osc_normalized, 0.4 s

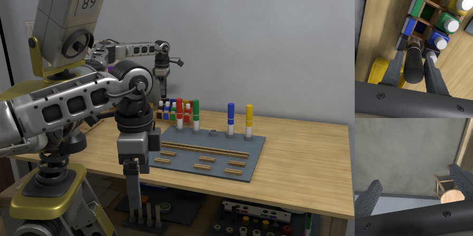R 301 -364 1127, 0 0 -100, 0 100 0, 110. L 242 716 952, 0 0 -100, -12 -99 0, 34. Base. Camera 423 -987 1524, -7 92 -38, 100 6 -4

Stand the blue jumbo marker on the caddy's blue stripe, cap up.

[0.000, 0.000, 0.000, 0.000, 0.000, 0.000, -1.00, 0.000, 0.001, 0.043, 0.000, 0.000, 0.000, 0.39, 0.000, 0.000, 0.000]
